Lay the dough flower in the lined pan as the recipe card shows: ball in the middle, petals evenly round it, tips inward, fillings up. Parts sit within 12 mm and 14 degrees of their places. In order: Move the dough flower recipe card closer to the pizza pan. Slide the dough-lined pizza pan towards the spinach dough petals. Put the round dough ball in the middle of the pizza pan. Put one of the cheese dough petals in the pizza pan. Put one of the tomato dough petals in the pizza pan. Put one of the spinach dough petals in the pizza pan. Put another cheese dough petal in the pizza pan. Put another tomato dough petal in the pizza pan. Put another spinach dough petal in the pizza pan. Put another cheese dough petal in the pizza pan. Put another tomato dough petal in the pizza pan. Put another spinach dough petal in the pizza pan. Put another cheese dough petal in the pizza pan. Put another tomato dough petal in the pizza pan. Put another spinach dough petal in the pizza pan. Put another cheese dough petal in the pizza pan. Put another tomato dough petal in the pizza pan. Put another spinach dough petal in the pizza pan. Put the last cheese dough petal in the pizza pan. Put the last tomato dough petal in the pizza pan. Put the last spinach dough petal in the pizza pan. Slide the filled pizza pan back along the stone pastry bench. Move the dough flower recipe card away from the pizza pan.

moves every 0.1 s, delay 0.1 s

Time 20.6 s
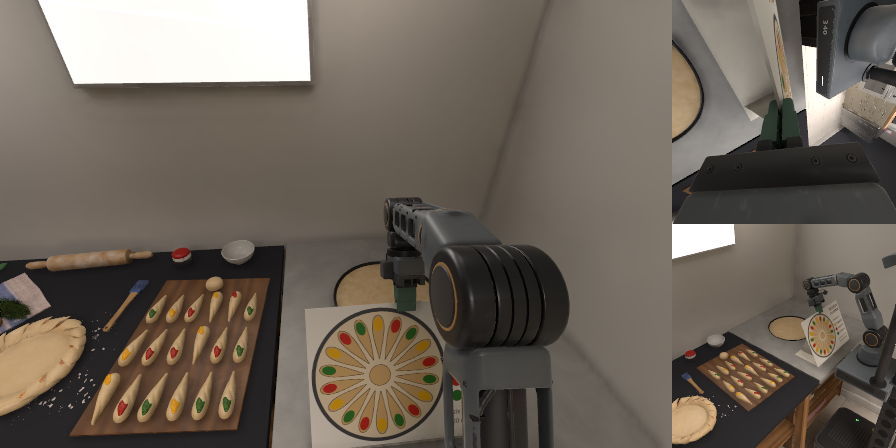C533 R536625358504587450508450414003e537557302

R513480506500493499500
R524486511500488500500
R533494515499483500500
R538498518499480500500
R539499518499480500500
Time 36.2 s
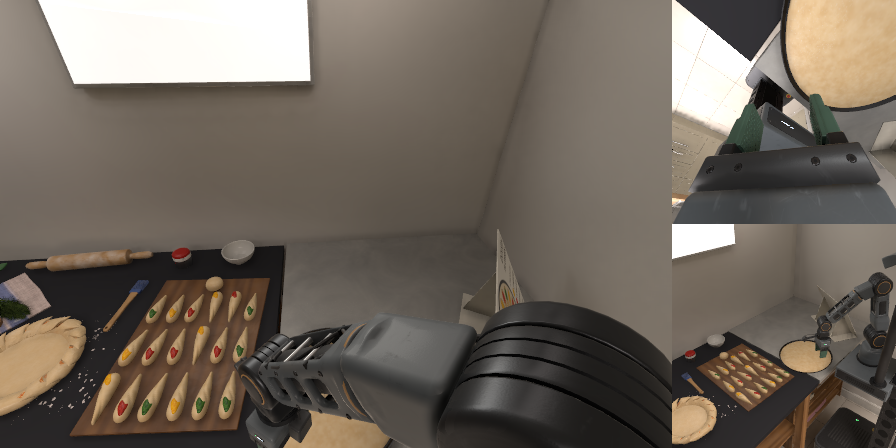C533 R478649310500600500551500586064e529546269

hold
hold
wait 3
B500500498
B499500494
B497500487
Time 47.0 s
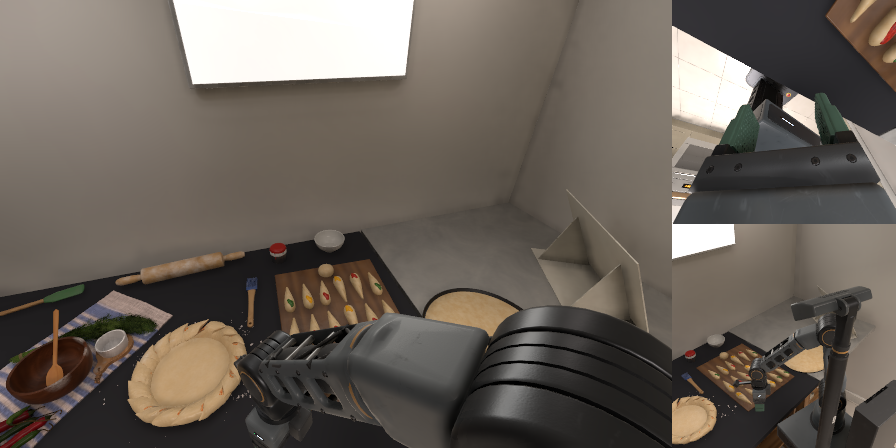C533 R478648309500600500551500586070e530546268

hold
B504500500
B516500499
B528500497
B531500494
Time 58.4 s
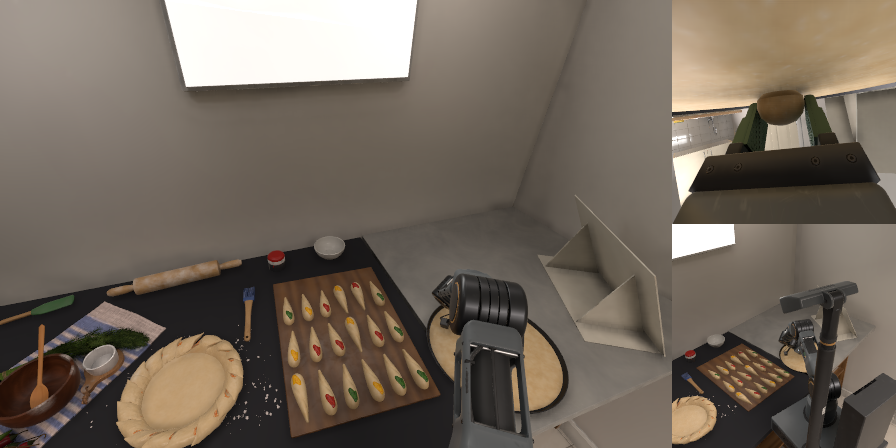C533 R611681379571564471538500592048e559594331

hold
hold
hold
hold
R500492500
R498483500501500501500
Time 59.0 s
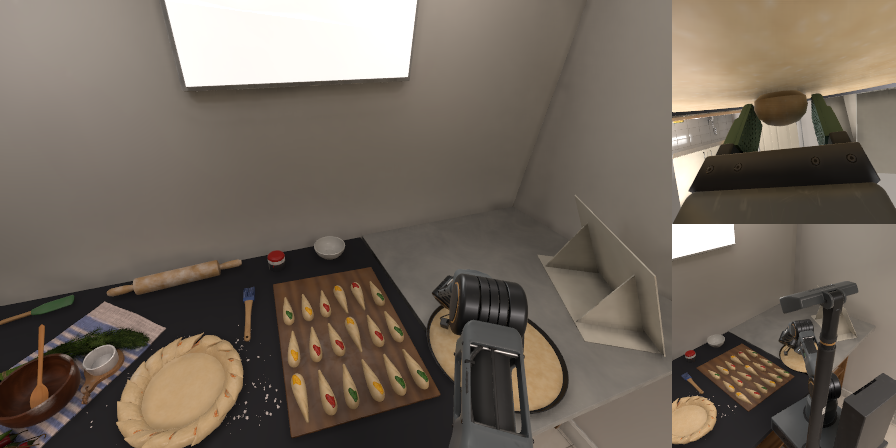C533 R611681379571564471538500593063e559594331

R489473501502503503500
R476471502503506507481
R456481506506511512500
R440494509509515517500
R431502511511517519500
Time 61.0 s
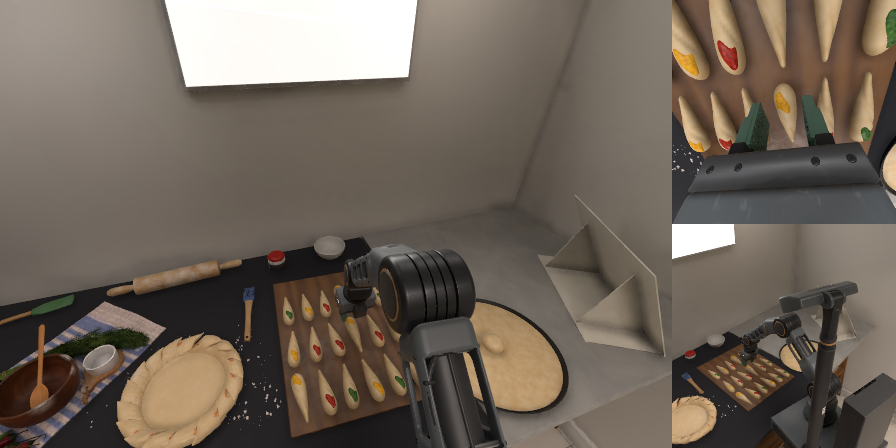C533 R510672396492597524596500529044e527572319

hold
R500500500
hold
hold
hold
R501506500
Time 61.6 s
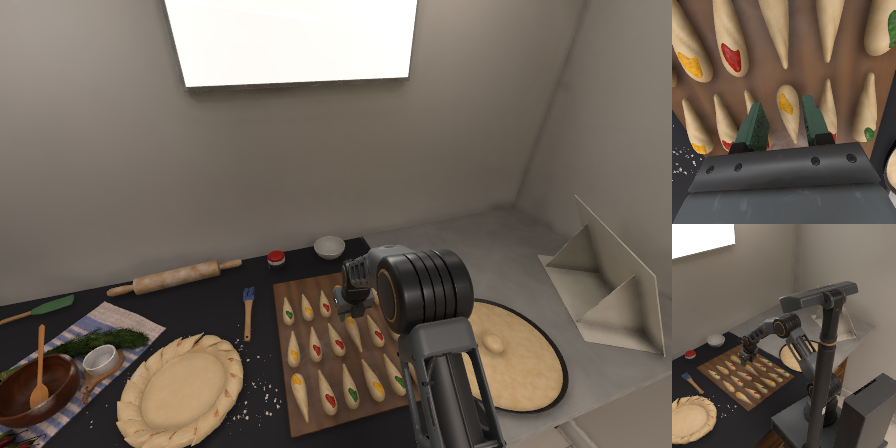C533 R509672397493596525596500528044e527572319

R503512500
R503520499
R502523499
R500520500
R500512501
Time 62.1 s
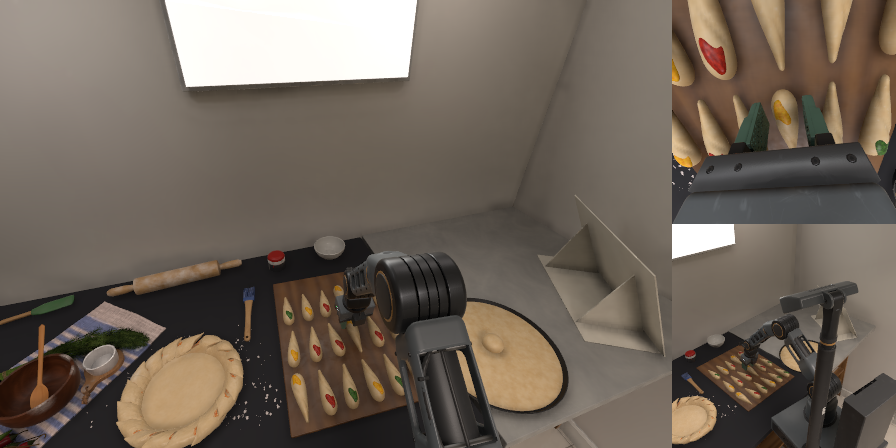C533 R510681396493597525596500528044e527575322

R500506500
hold
hold
R500500500500500500482
hold
hold
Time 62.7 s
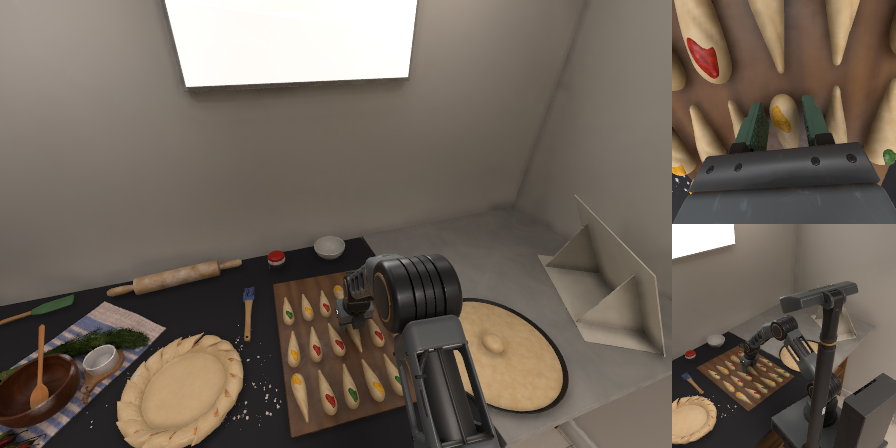C533 R510683396493597525596500528044e527577323

hold
hold
hold
hold
hold
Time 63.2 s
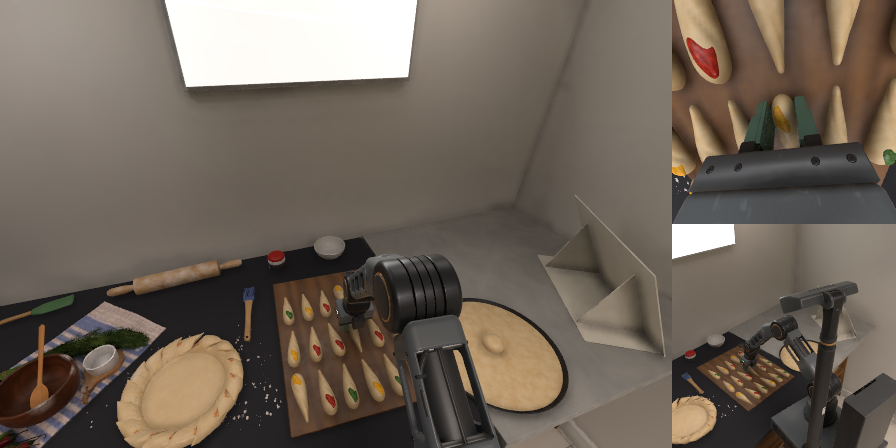C533 R510683396493597525596500528028e527577323

R500493500
R501484500
R507473501
R516468503
R534477507
R550491509
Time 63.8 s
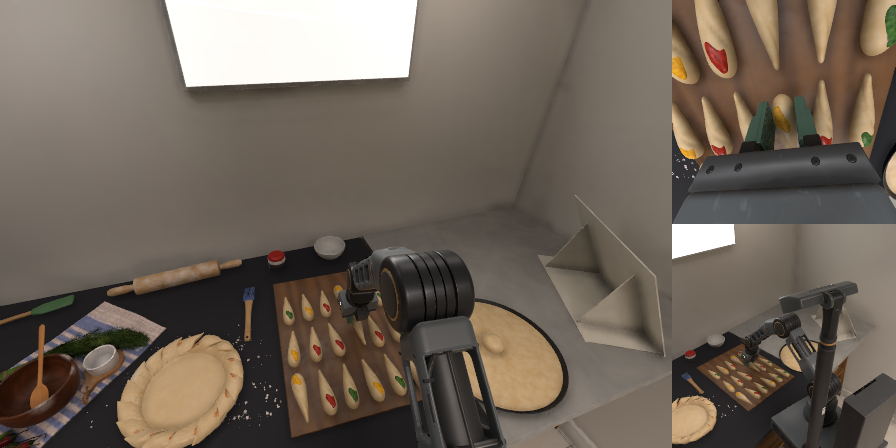C533 R513673397493596525596500528027e529572319

R560500511499499500500
R561501511
R560502511
R560502511
R561502511
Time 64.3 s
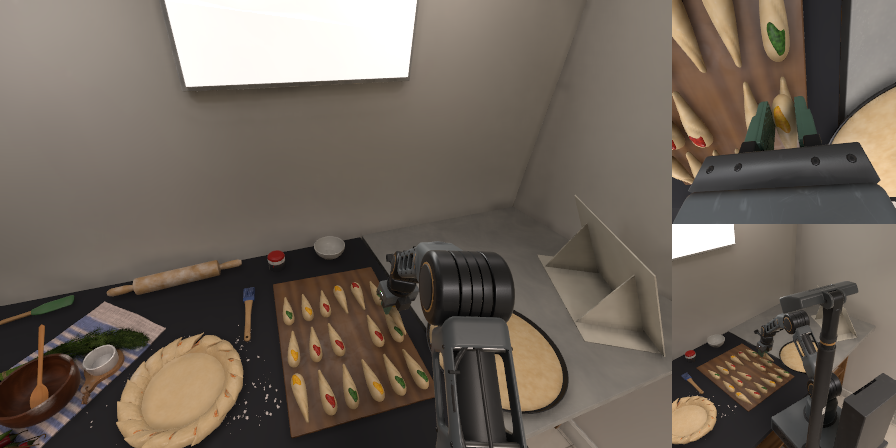C533 R542671402492597524596500529027e543574321

R561502511500499500500
R560502511
R560502511
R558502511
R554502510
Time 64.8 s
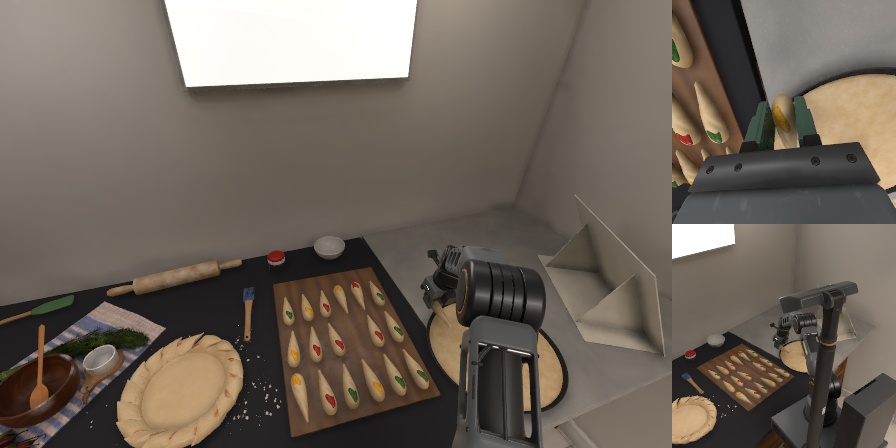C533 R575673408492597524595500530027e558583325

R546501509
R536501507
R523501504
R513501502
hold
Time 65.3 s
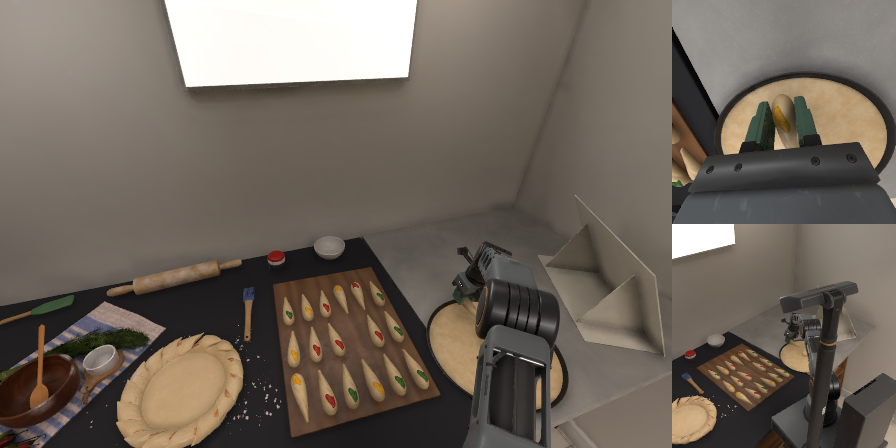C533 R596673412492597524595500530027e569595328

R501500500
hold
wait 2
R500505499501499500500
R499511498
R499517498
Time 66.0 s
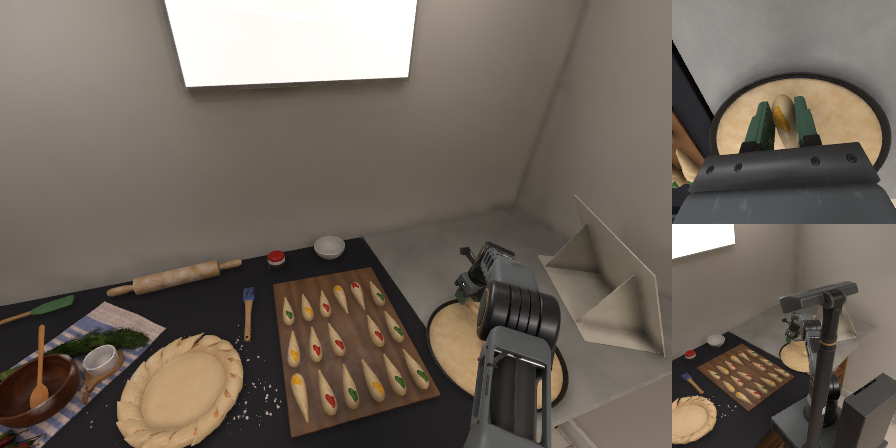C533 R598674413492597524595500531027e569596328

R499520499
R500518500
R500512500500500500507
hold
R500501500
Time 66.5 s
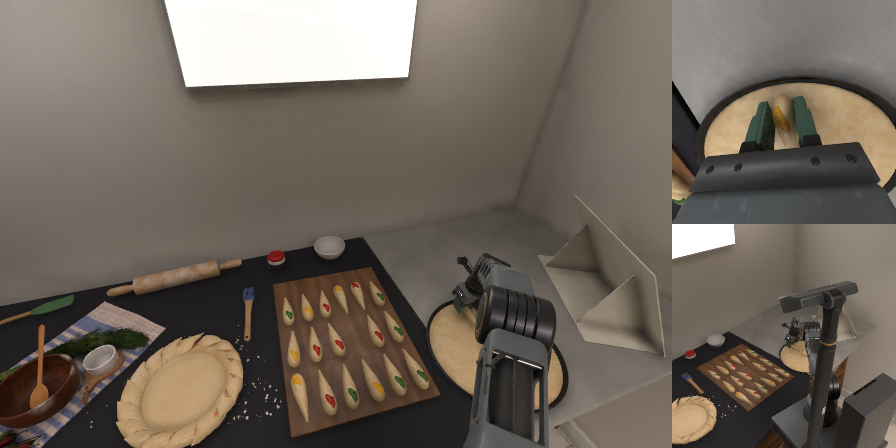C533 R597683412492597525595500531027e570599329

hold
hold
hold
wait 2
R500492500
R498483500
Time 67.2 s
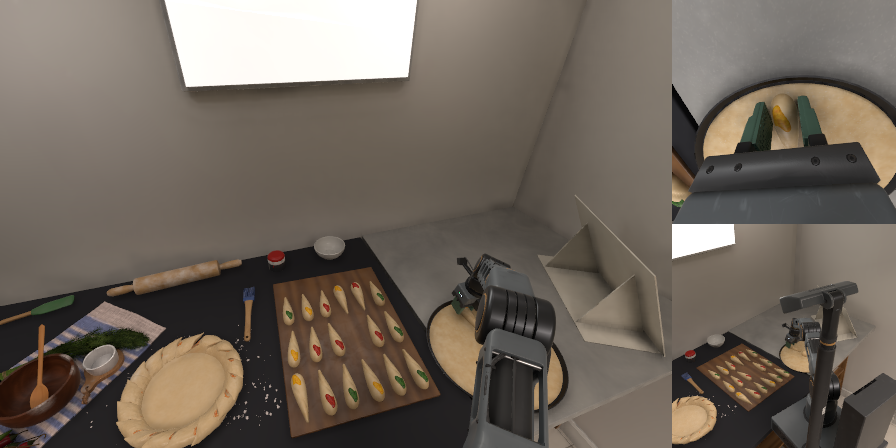C533 R597683412492597525595500531034e570600329

R490473502
R478469506501500501510
R459478511502501501500
R445492515502502501500
R436500517502501501500
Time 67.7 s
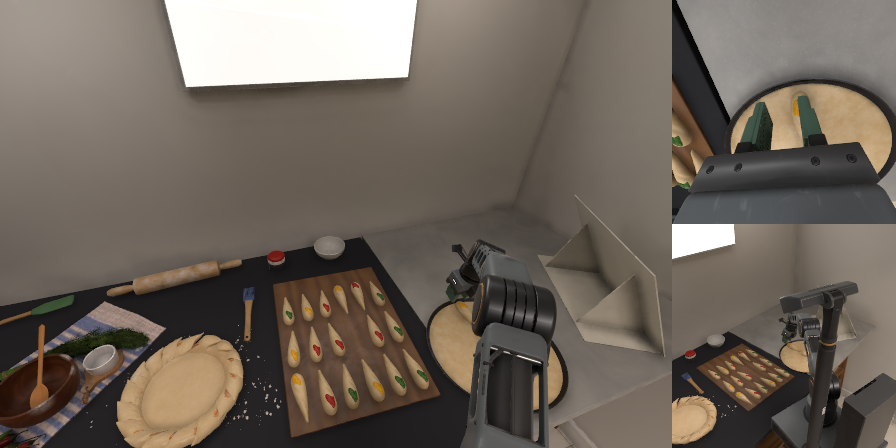C533 R588671415492596527595500530034e565591328

R435501517502501501500
R436501517503501501500
R437501517503502501500
R437502517503502501500
R437501517
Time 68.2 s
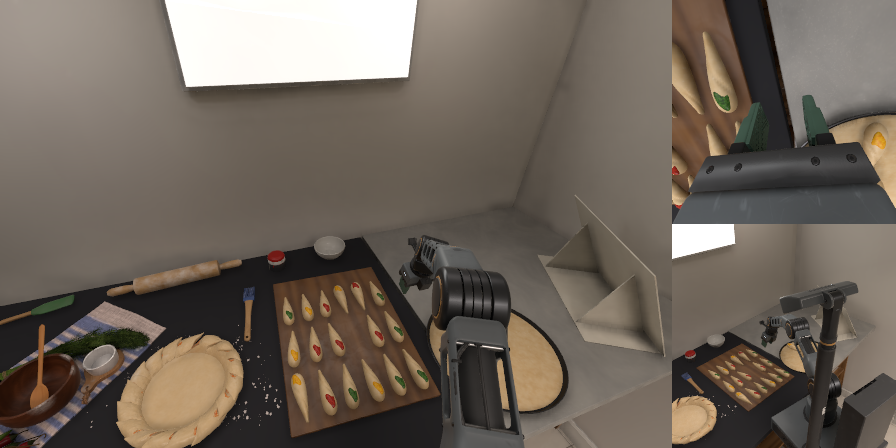C533 R555672423491595531596500528044e549590331

R438501517502501501500
R440501516503501501500
R449501513
R461500510502501500500
R475501507
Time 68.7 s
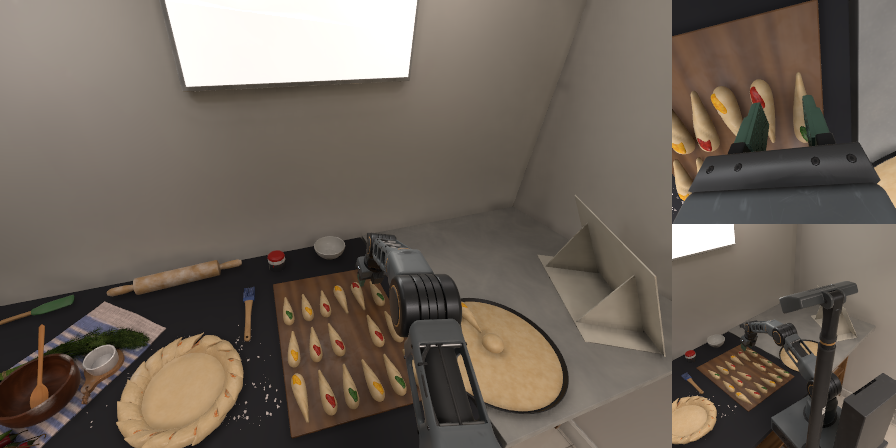C533 R523672431490593535597500526044e534596334

R485501504
R494500502
hold
hold
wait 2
R500505500
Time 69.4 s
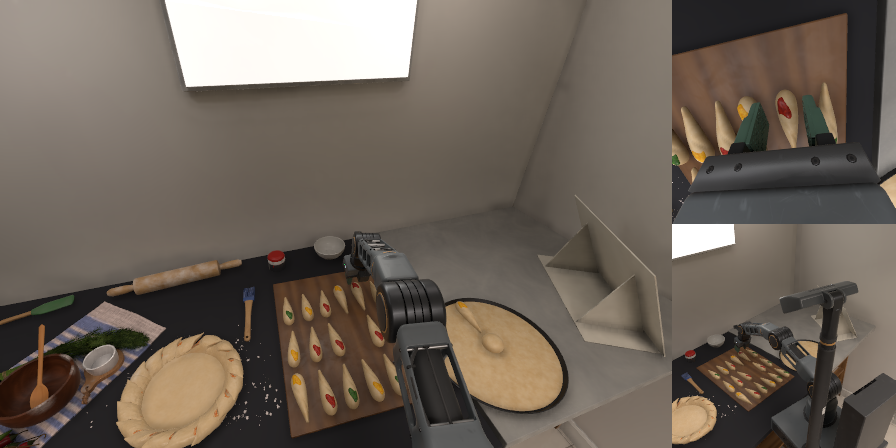C533 R516672433491593536597500525044e530600335

R500511500501500501500
R500519500
R501522500
R500519500
R500512500
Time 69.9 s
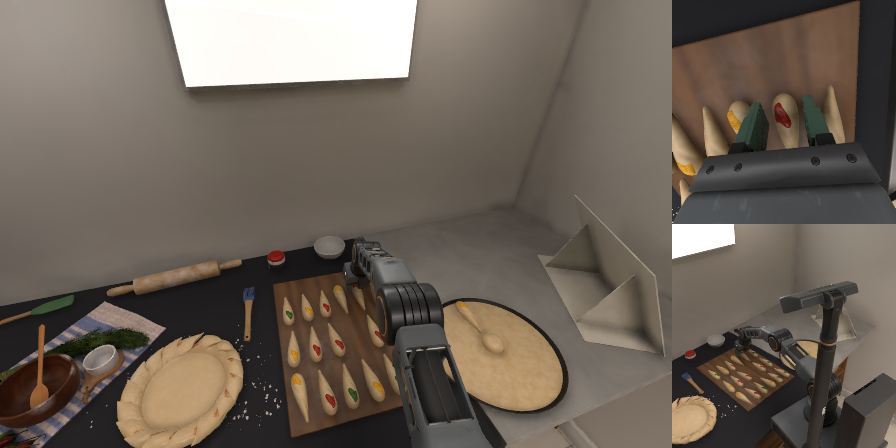C533 R516680433490592537597501525044e530603336

hold
hold
R500500500
R500500500500500500482
hold
R500500500
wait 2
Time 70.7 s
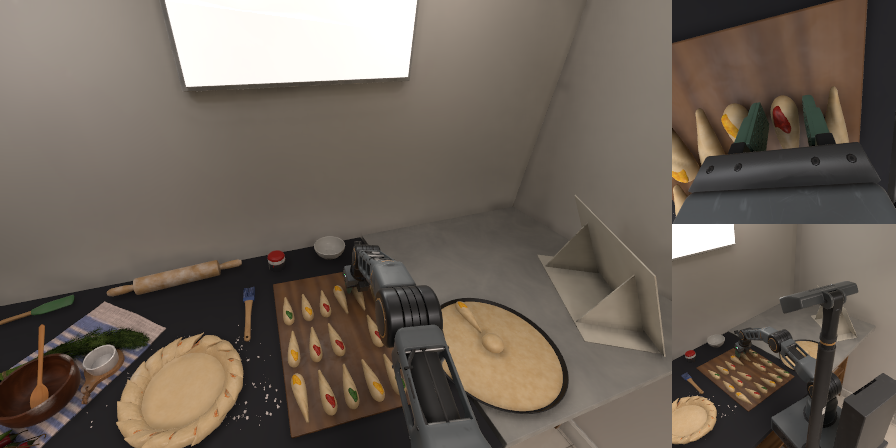C533 R516682433490592537597501525040e530605337

hold
hold
hold
hold
hold
R500492500
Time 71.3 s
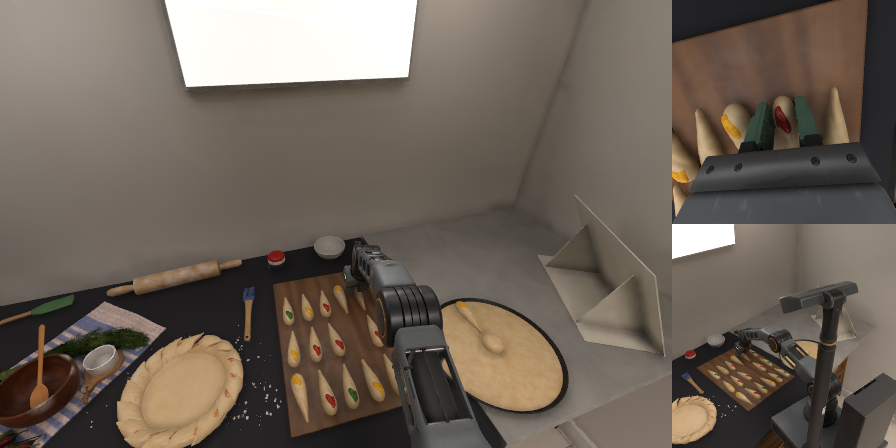C533 R516682433490592537597501525028e530605337

R502484500
R509474498500501500500
R521469495500502500500
R539478492500503500500
R555492489499505500500
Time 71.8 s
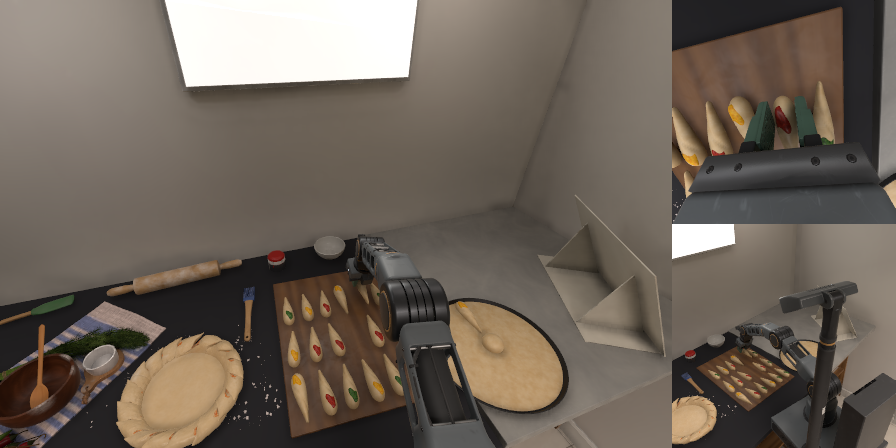C533 R520673432491592537597501523028e532597335

R562501487499506499500
R563501487500506499500
R563501486500505500500
R563501487500505500500
R563501487500506500500
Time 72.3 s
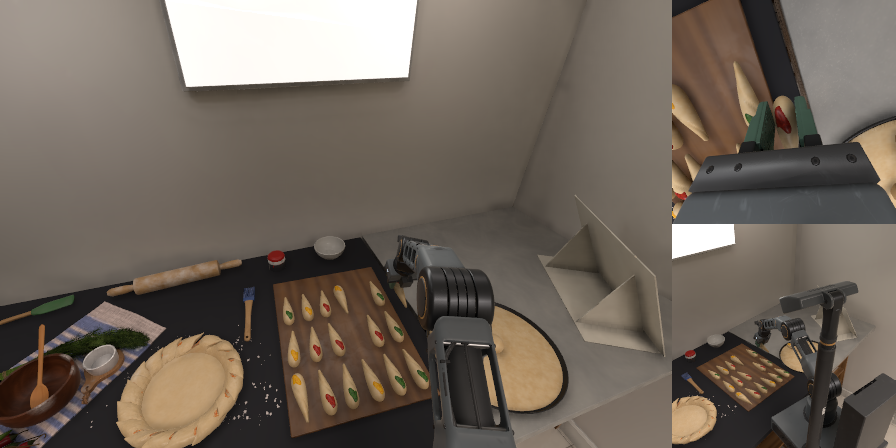C533 R551671426494593538599500514028e546589331

R562501486499506500500
R564501486499506500500
R564501487500506499500
R561502487500506499500
R557501488500505500500
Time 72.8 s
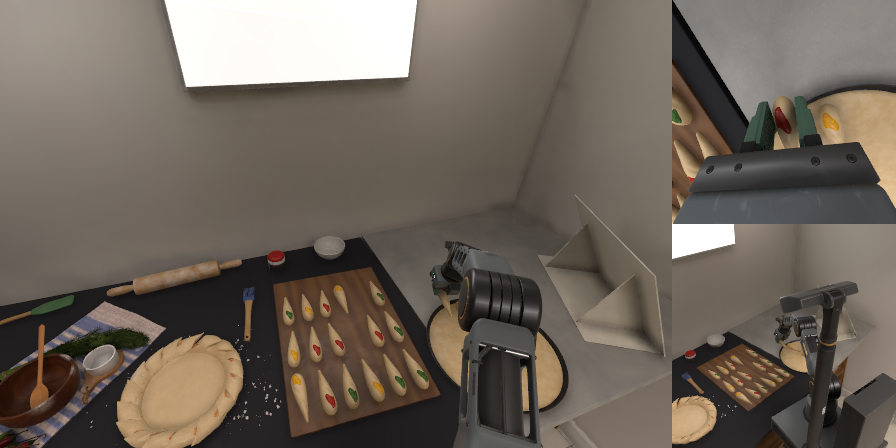C533 R584672419498593537600500504028e561589328

R549501490500504500500
R539501492500503499500
R524500495500503499500
R514500498
R506500499
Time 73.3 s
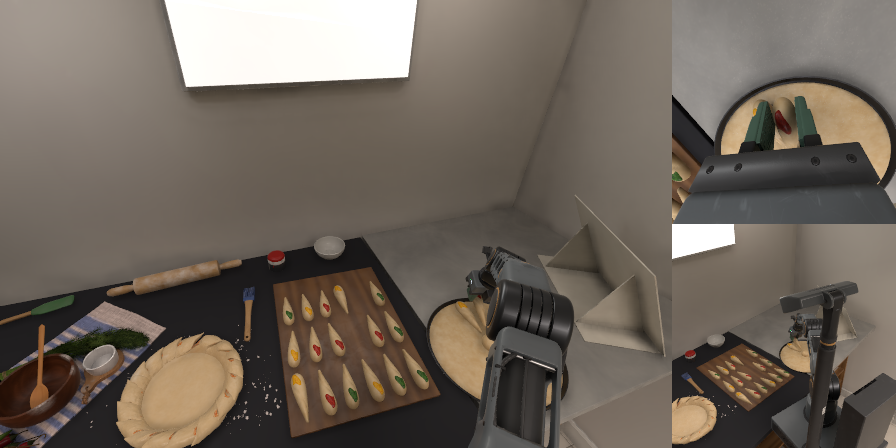C533 R607672414501593537600500497028e572594326

hold
hold
hold
hold
R499505500
R499511500
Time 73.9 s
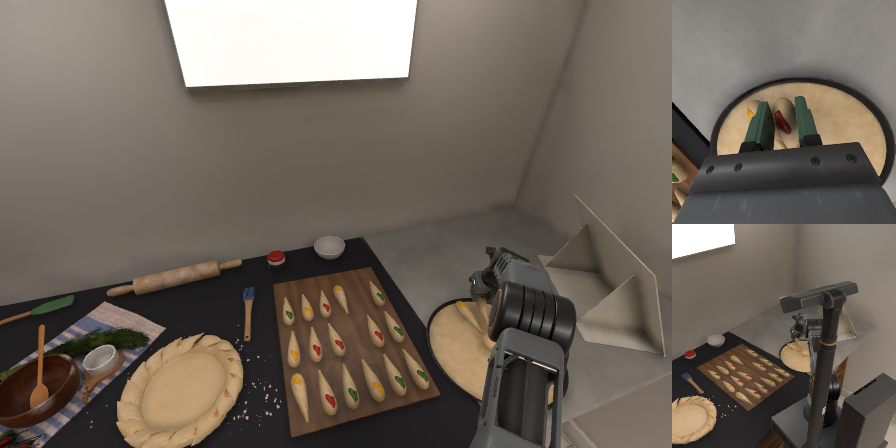C533 R609672414502593537600499496028e572594325

R499519500500500501500
R500522500
R500519500
R500512500500500500506
R500505500
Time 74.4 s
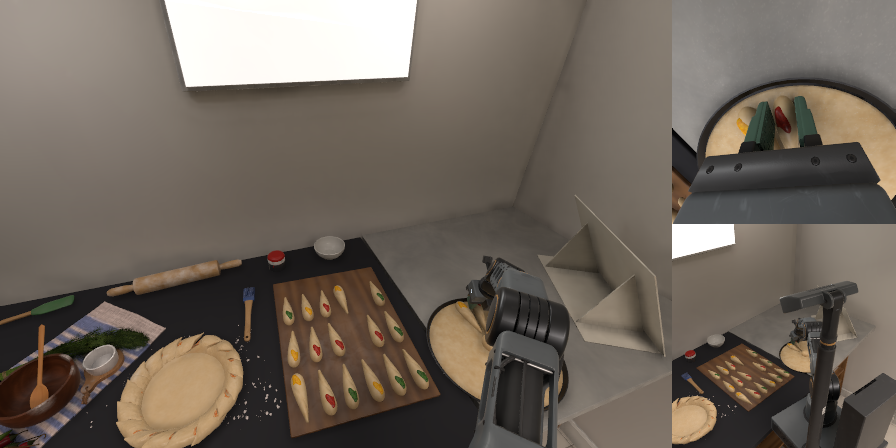C533 R609682414501593537600500496028e573599327

hold
hold
hold
hold
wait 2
R499492500
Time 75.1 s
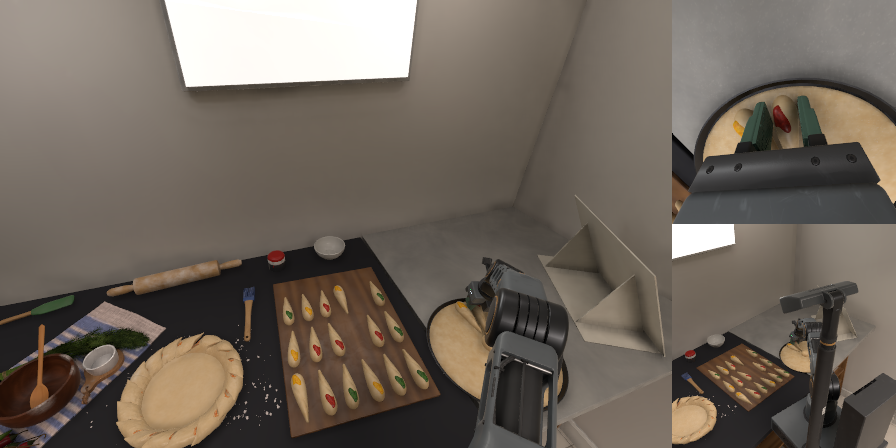C533 R609682414501593537600500496034e573600327

R498484499
R492473494498499500500
R483469488495499500510
R467478477491498500500
R454492467488497500500
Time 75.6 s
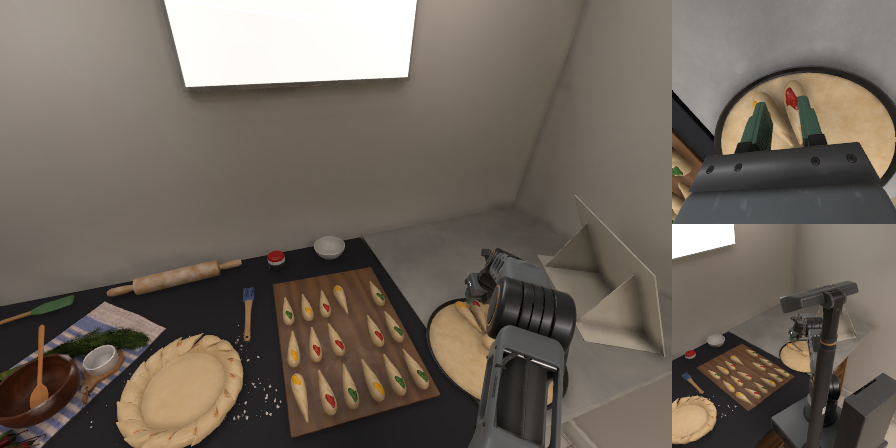C533 R604672411501594533600500497034e571591325

R447500462486496500500
R446502461486496500500
R447502461486496500500
R447501460485496500500
R447501460485496500500
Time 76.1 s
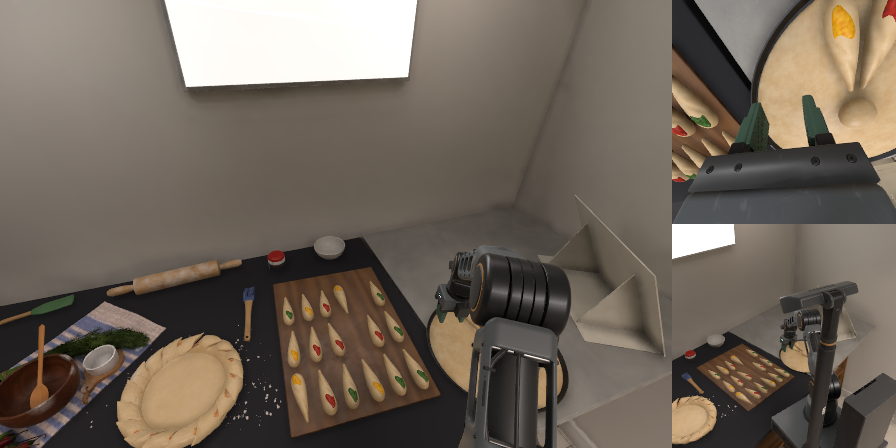C533 R577671391500599510600500504044e558575319

R446501461485497499500
R447501461485497499500
R447501461485496499500
R447501461486496499500
R447501461486496499500
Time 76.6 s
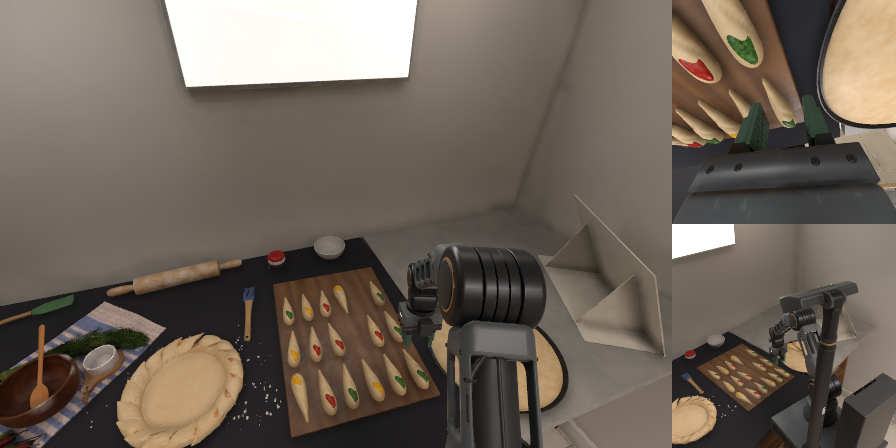C533 R549672371502599485599499511044e545567315

R447501461485496499500
R447500461485496499500
R449500463486497498500
R451500464487497498500
R459500470489497498500
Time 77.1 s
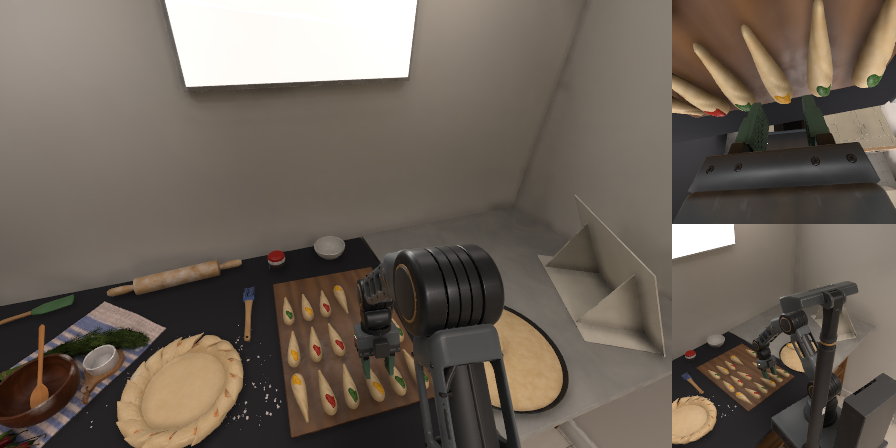C533 R522672351508592462598499517044e531565312

R468500476491498499500
R478500484493499500500
R487500491496500500500
R495500497498500500500
hold
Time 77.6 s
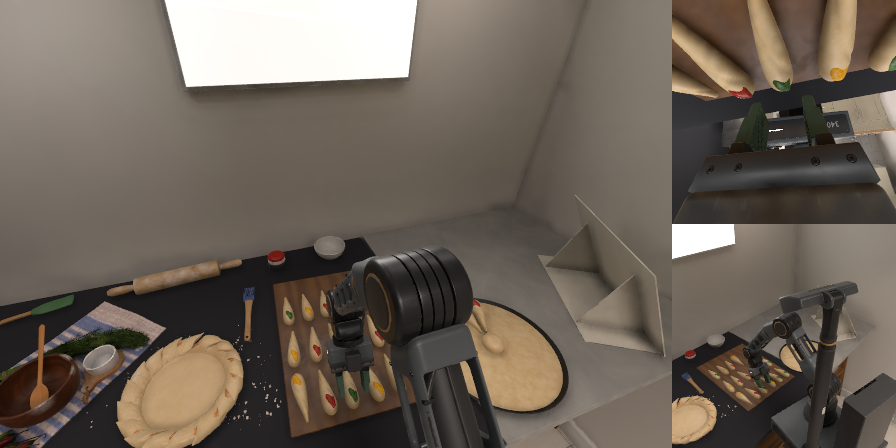C533 R509672341511587451598499520044e522566311

hold
hold
hold
R500506500
R501512500
R501518500
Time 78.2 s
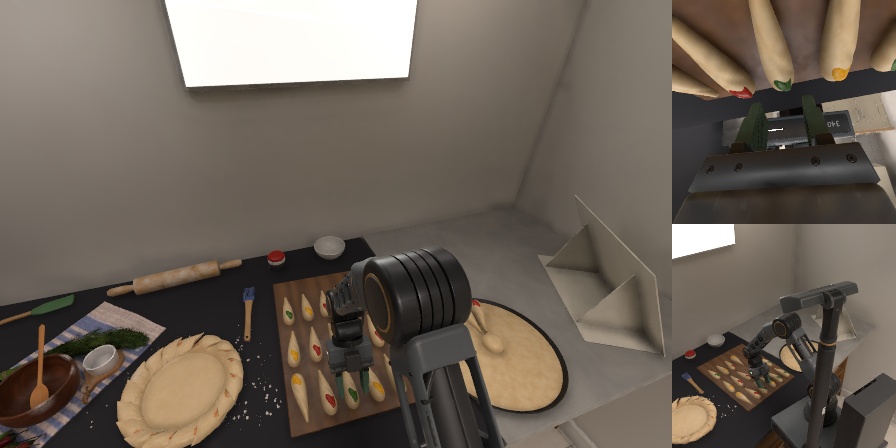C533 R509673341510586451598500520044e522566312

R501521500
R500518500
R500512501501500501500
R500505500
hold
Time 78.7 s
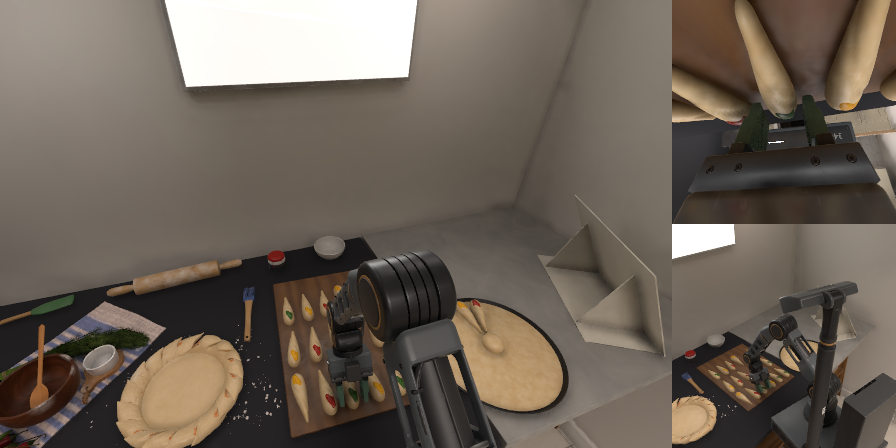C533 R509682341510587451598500520044e521571316

R500500500
R500500500500500500482
hold
hold
hold
hold
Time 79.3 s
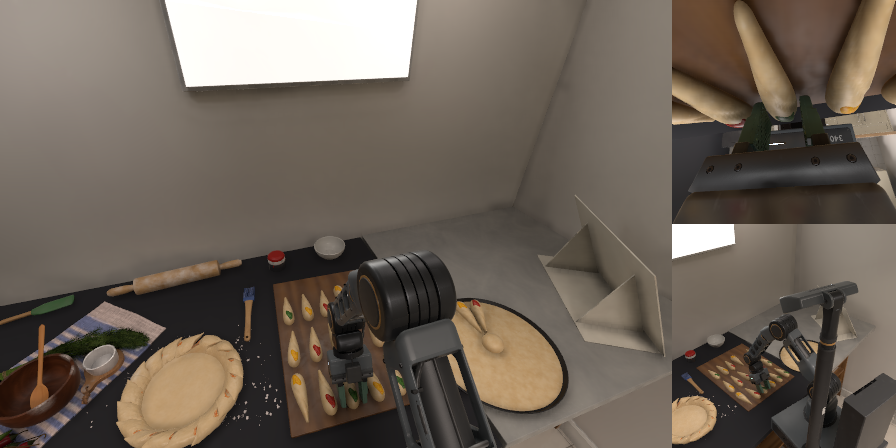C533 R509682341510587451598500520034e521571317

hold
hold
hold
hold
R500492500
R501483501500502500500
